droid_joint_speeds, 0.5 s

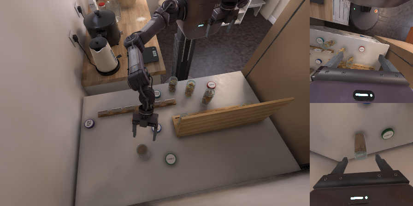R joints 72 60 -56 62 -64 -30 103, 672 -557 165, 54 -28 -79, 47 88 1, 86. L joints 161 11 -107 111 -54 63 -159, 306 -37 350, 0 0 -100, 0 100 0, 110. Torso joints 754. Base. Camera 901 -541 862, -49 11 -87, 28 96 -4

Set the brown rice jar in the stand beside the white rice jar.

[0.02, -0.06, -0.01, -0.13, 0.03, -0.04, -0.02, 0.21, 0.00, 0.00, 0.00, 0.00, 0.00, 0.00, 0.00, 0.00, 0.000, 0.000, 0.000, 0.000]
